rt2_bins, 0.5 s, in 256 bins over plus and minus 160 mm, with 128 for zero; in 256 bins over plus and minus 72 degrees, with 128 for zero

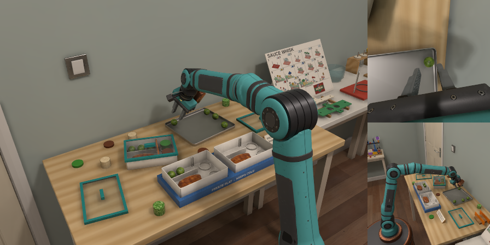R 860 -35 77, 44 12 -89, 86 24 45, 37. Base. Camera -297 609 812, 74 -43 -51, -52 -85 -4

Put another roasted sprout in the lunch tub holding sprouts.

0 130 128 124 128 129 127 168 128 128 128
